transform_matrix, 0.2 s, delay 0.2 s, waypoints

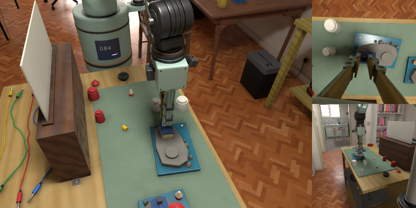R 772 120 118, 0 0 -100, 99 -11 0, 24. Camera 1282 -59 696, -69 20 -69, 27 96 0
matrix: 0.111 0.994 -0.002 0.772 0.994 -0.111 0.002 0.120 0.002 -0.002 -1.000 0.118; gripper: 0.024

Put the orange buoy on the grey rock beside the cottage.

matrix: 0.120 0.993 -0.001 0.713 0.993 -0.120 0.002 0.108 0.002 -0.001 -1.000 0.146; gripper: 0.041
